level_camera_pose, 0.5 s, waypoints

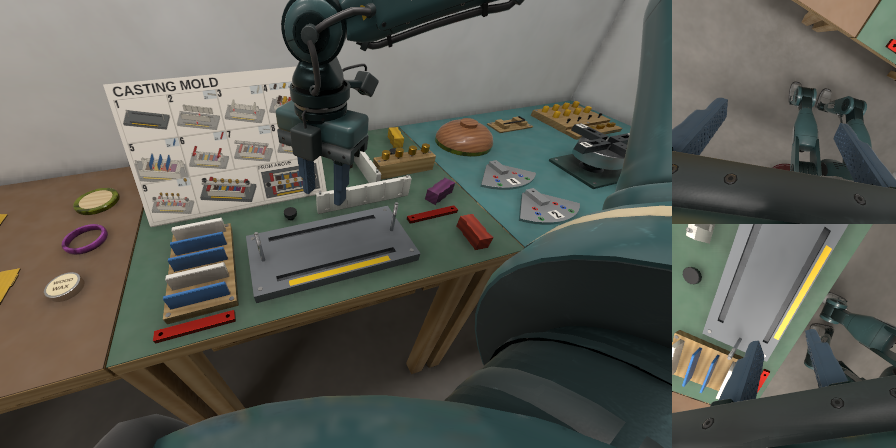R -17 268 353, 1 100 1, 86 0 -51, 44. L -417 220 7, 1 100 0, 85 -1 53, 110. Base. Camera 470, 0 69 72, 100 0 0
R496567338501600501586500449044 L396555252501600500585499553110 B500500500

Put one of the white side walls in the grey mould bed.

L395557251500600500584500553110
